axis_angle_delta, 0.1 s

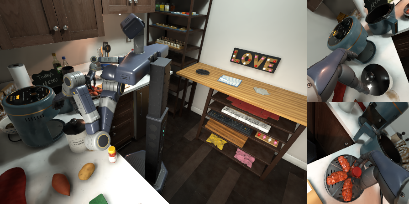R 557 -126 101, -1 0 -100, -5 100 0, 34, tips 15 22 124, 24 71 126, 7 71 125, -10 40 66, -21 39 60. L 271 372 282, 0 0 -100, -100 0 0, 96, tips 15 12 123, 21 -106 124, 4 -106 125, -13 -107 122, -28 -104 102. Base. Camera -386 853 818, 28 -78 -56, -93 -37 5

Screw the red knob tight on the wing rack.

right position: 0.0 0.1 0.0; rotation: 0.00 0.00 1.00 26.0; gripper: 3.4; thumb: 0.0 0.0 0.0; middle: 0.0 0.0 0.0; ring: 0.0 0.0 0.0; little: 0.0 0.0 0.0
left position: 0.0 0.1 0.0; rotation: -0.98 0.19 -0.05 0.1
base: 0.0 0.0 0.0
